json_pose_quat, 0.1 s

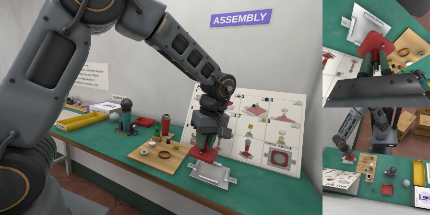R 397 -302 102, 11 6 -99, -54 84 -1, 19. Base. Camera -63 -305 319, 92 31 -25, 34 -94 7
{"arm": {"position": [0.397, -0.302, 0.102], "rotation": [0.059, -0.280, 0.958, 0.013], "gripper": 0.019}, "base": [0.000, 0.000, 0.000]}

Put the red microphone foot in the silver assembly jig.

{"arm": {"position": [0.391, -0.328, 0.084], "rotation": [0.059, -0.333, 0.941, 0.017], "gripper": 0.000}, "base": [0.000, 0.000, 0.001]}
